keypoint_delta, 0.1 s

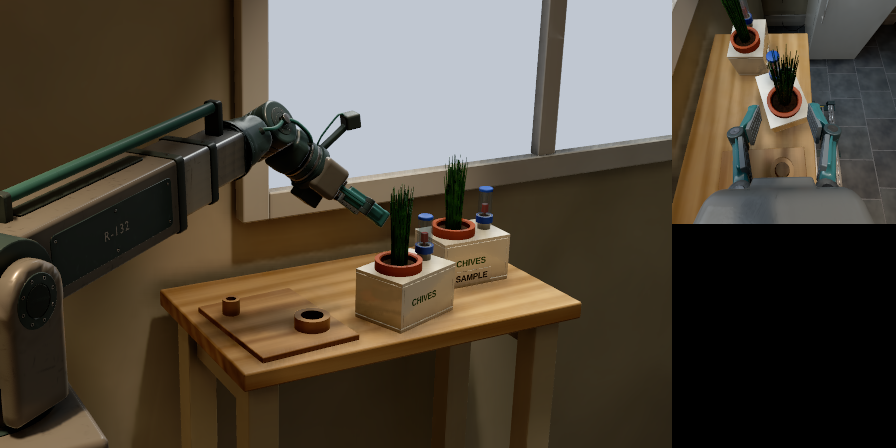R 57 533 1637, 67 63 39, 51 -1 -86, 60. Camera 723, 1 32 95, 100 -2 0

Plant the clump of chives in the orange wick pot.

R489465493500500501500500501
